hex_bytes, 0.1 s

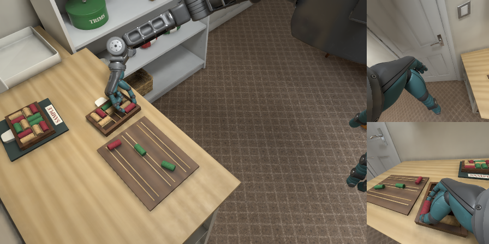R -221 778 629, 49 76 -42, -67 3 -74, 28, tips 15 16 125, 15 73 125, 6 45 63, -10 43 56. L 275 363 201, -12 99 1, 35 3 94, 96, tips 15 12 123, 21 -106 124, 4 -106 125, -13 -107 122. Base. Camera 817, 0 82 58, 100 1 0

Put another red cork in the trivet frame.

7FB80080A800800800DF3800800800800800800800800800800800800800800800800800800000800800800800800800800800800800800800800800800
